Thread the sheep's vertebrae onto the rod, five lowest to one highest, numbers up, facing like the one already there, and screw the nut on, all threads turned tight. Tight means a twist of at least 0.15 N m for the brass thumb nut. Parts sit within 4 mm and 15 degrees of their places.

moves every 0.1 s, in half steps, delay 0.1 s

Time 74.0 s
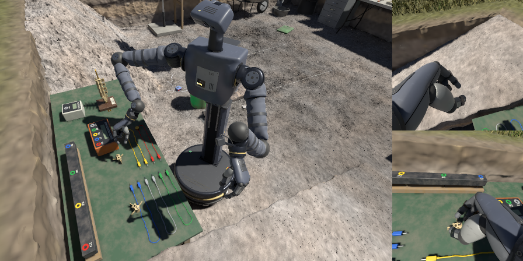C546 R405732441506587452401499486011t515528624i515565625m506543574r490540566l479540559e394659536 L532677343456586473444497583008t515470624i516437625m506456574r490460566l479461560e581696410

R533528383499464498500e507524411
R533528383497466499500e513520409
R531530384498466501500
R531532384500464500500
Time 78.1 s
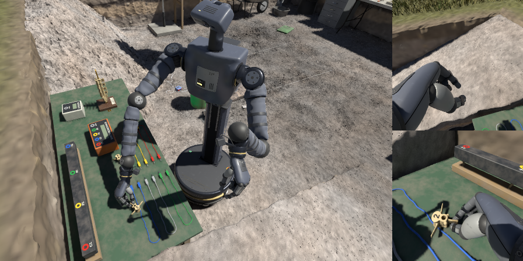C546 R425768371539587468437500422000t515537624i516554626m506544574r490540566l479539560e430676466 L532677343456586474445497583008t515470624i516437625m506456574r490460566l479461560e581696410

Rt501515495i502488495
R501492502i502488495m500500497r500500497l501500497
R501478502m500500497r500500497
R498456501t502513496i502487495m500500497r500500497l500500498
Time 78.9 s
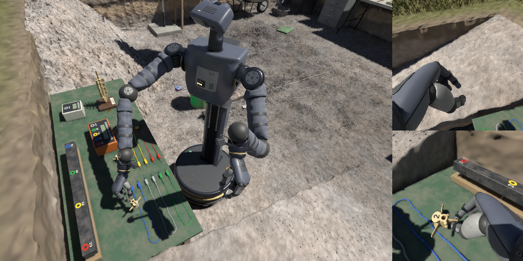C546 R425749371538587468437499423000t515539624i516554625m506544566r490540559l479540553e417664472 L532677343456586474445497583008t515470624i516437625m506456574r490460566l479461560e581696410

R503424501
R501442502
R500458500m500501498r500501499l500501499
R500478500
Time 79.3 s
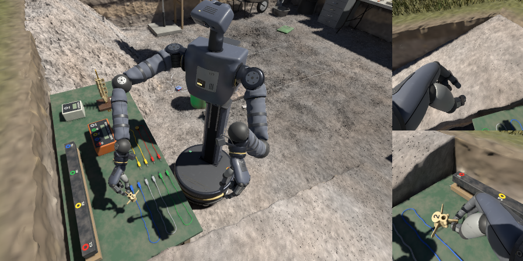C546 R425736371538587468437500423000t515539624i516554625m506544564r490541557l478541552e412655474 L532677343456586474445497583008t515470624i516437625m506456574r490460566l479461560e581696410

hold
Rr499501499
hold
B500500499
B500500491
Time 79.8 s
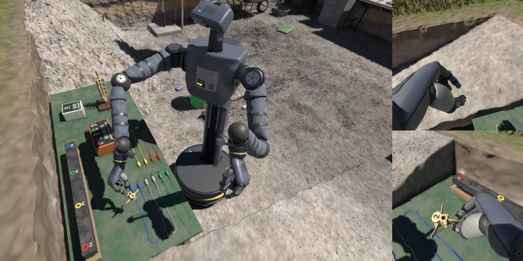C546 R425735371538587468437500423000t515539624i516554625m506545563r490542556l478541551e412654475 L532677343456586474445497583008t515470624i516437625m506456574r490460566l479461560e581696410

B500500476
R496500502 B500500458
L493498504 B500500444
R494500505 B500500436
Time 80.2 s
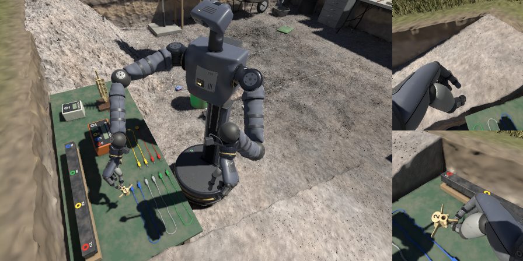C546 R410735384535587464429500430000t515539624i516554625m506545563r490542556l478541551e408654488 L513677344453586479454497589008t515470624i516437625m506456574r490460566l479461560e569696405

B500500433
L500500500 B500500434
B500500440
B500500451
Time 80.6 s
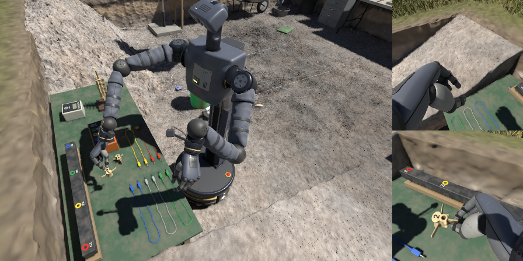C546 R386735411527587458416500445000t515539624i516554625m506545563r490542556l478541551e405654513 L480677351450586488472497596008t515470624i516437625m506456574r490460566l479461560e547696400

B500500466
L504500498 B500500484
R504500496 L507500496
hold
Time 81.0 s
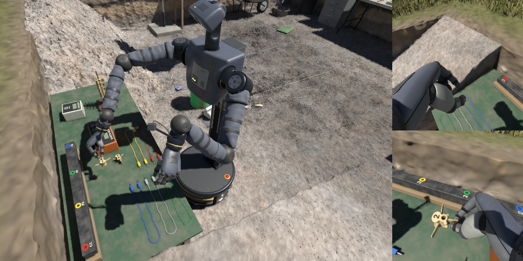C546 R380735420525587456413500451000t515539624i516554625m506545563r490542556l478541551e405654521 L469677355450586491478498598008t515470624i516437625m506456574r490460566l479461560e539696399

R503498496
hold
hold
hold
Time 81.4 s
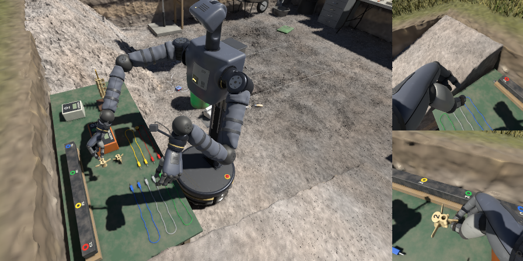C546 R380735419525587457413500451000t515539624i516554625m506545563r490542556l478541551e405654521 L470677355450586491478497598008t515470624i516437625m506456574r490460566l479461560e540696399

hold
R497484513500506500500
R493468530500512500500
R487450551500520500500t503513495r500501499
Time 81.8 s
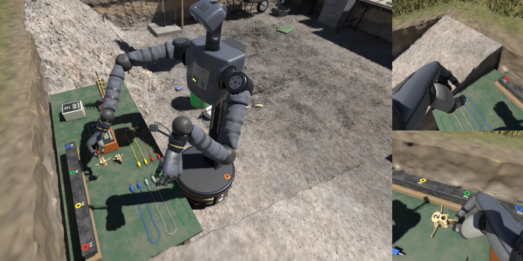C546 R380733421523587456412500453000t515539624i516554625m506545563r490542556l478541551e405654522 L470677354450586491478497598008t515470624i516437625m506456574r490460566l479461560e540696399

R486442565499524498500
R482434580497530499500e483470582
R478430591498532501500e488464589
R478432598500534500500e495466592
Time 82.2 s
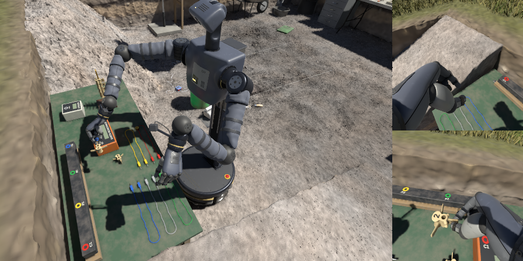C546 R376720436514586451404499471000t515539624i516554625m506545563r490543556l478541551e401649538 L470677355450586491478497598008t515470624i516437625m506456574r490460566l479461560e540696399

R476438604499534498500e499470592
R475444606499534498500e507474590 Le500500500
R473446607500534500500e512478588
R474452609500536500500e518484585
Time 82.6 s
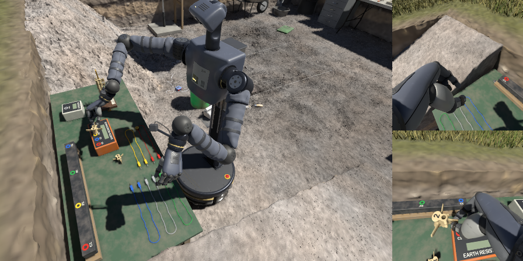C546 R369705461499586449400499500000t515539624i516554625m506545563r490543556l478541551e402641563 L470677355450586491478497598008t515470624i516437625m506456574r490460566l479461560e540696399

R475454611500536500500e522484581
R473458612502534499500e526490579
R473458612502534499500e529496577
R472462614500536500500e534500577
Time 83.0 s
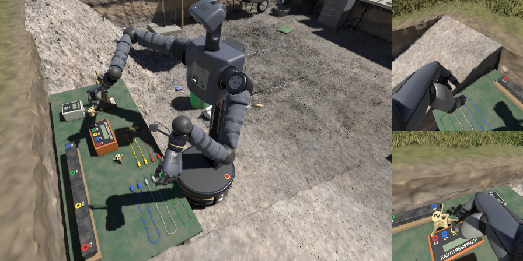C546 R363696485486586450403499526000t516539624i516554625m506545563r490543556l478541551e407639581 L470677355450586491478497598008t515470624i516437625m506456574r490460566l479461560e540696399

R472466614500536500500e537500573
R471470613500534500500
R471472613500534500500
R472474614500534500500
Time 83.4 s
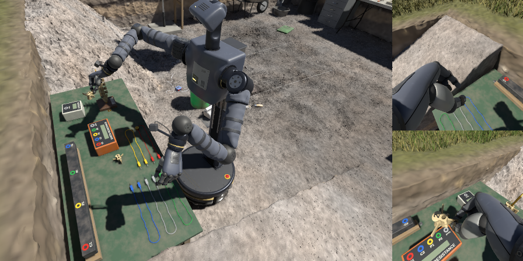C546 R356689510473585455413499550000t516539624i516554625m506545563r490543556l478541551e415640595 L470677355450586491478497598008t515470624i516437625m506456574r490460566l479461560e540695400

R470474615500536500500
R470478615500536500500
R470482615500536500500
R470484615501534502500
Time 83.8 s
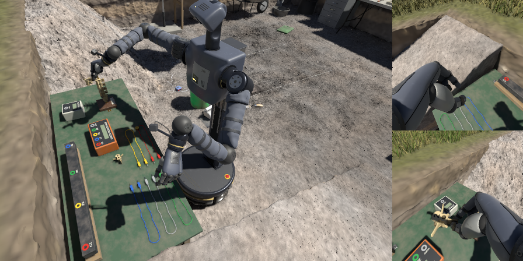C546 R349684535462585463430499571000t516539624i516554625m506545563r490543556l478541551e424643606 L470677355450586491478497598008t515470624i516437625m506456574r490460566l479461560e540695400

R470488615501534502500
R470490615499536503500e530516525
R469494614499536503500e525516519
R471496604500532500500e521510514
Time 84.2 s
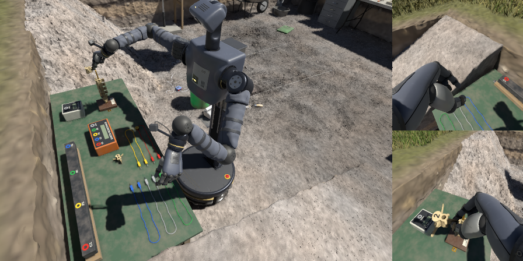C546 R342682561453584474450499587000t516539624i516554625m506545563r490543556l478541551e431646612 L470677355450586491478497598008t515470624i516437625m506456574r490460566l479461560e540696399

R476498590500528500500e515506508
R483500569501522502500
R489500550501516502500
R493500526
